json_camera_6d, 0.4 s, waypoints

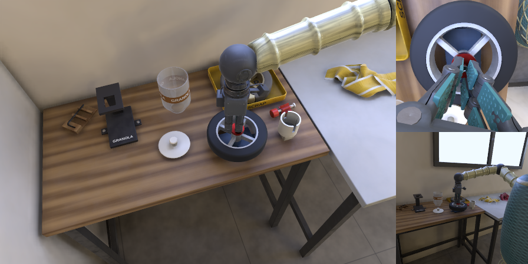R 103 -22 874, 5 57 82, -8 82 -57, 8. Camera 1612, -6 -56 -82
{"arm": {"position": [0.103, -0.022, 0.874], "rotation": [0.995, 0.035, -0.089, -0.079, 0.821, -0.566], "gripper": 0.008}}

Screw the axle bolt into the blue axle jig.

{"arm": {"position": [0.103, -0.024, 0.874], "rotation": [0.967, 0.177, -0.184, -0.250, 0.803, -0.541], "gripper": 0.000}}
